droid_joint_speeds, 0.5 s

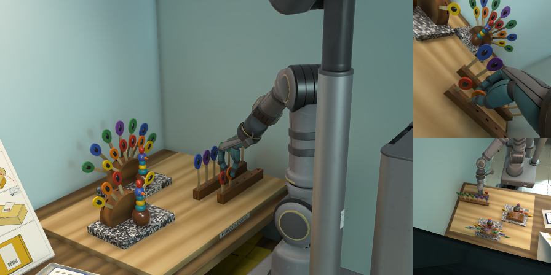R joints -5 -1 -49 123 41 38 -74, 384 -207 93, 0 0 -100, 100 0 0, 4, tips 13 31 105, 18 48 105, 3 47 104. Torso joints 473. Base. Camera -407 950 717, 56 -75 -35, -81 -59 -2

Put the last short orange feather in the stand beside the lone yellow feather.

[0.01, -0.06, 0.02, -0.04, -0.14, 0.04, 0.14, 1.00, -0.001, 0.003, 0.000, -0.001, -0.004, 0.000, 0.000, -0.002, -0.002, 0.000, 0.000, 0.000, 0.000]
